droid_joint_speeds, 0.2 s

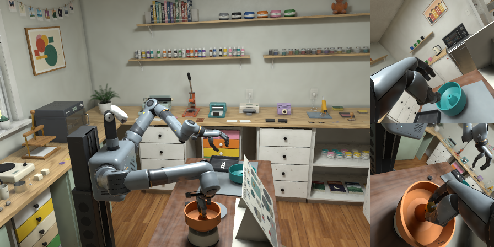R joints 101 80 -94 83 147 -86 -86, 551 -289 136, 2 0 -100, -28 96 0, 22, tips 17 26 123, 25 66 125, 6 63 124, -13 42 57. L joints -38 140 50 121 54 -56 99, 617 187 248, 45 8 -89, -87 -18 -46, 44, tips 17 -17 123, 26 -77 124, 6 -77 125, -15 -78 121. Torso joints 543. Base. Camera 688 -1488 943, -15 94 -31, 99 15 -5

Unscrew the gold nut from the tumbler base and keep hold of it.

[0.00, -0.48, 0.01, -0.49, -0.03, -0.80, -1.08, 0.92, 0.000, 0.000, 0.000, 0.000, 0.000, 0.000, 0.000, 0.000, 0.000, 0.000, 0.000, 0.000, 0.00, 0.00, 0.00, 0.00, 0.01, 0.00, -0.01, 0.54, 0.000, 0.000, 0.000, 0.000, 0.000, 0.000, 0.000, 0.000, 0.000, 0.000, 0.000, 0.000, -0.003, 0.000, 0.000, 0.00]
